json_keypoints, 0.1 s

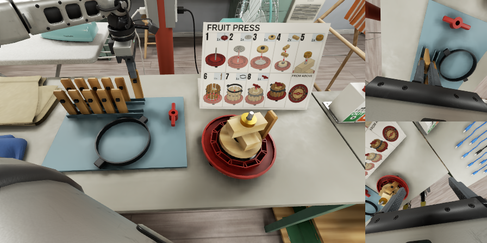R 561 -273 301, 0 0 -100, 0 -100 0, 110. L 481 394 161, 0 0 -100, -86 -52 0, 11. Base. Head 26 52. Camera 108 33 522, 56 27 -78, 43 -90 0
{"right": {"points": [561.3, -272.8, 421.4, 561.3, -207.8, 301.4, 561.3, -337.8, 301.4]}, "left": {"points": [480.6, 394.0, 281.1, 467.7, 385.7, 161.1, 494.1, 401.7, 161.1]}, "base": [0.0, 0.0, 0.000], "head": [0.449, 0.901]}

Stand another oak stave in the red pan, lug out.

{"right": {"points": [561.4, -273.2, 421.2, 561.4, -208.2, 301.2, 561.4, -338.2, 301.1]}, "left": {"points": [468.1, 339.1, 309.1, 460.7, 332.5, 189.1, 476.1, 345.3, 189.1]}, "base": [0.0, -0.1, 0.000]}
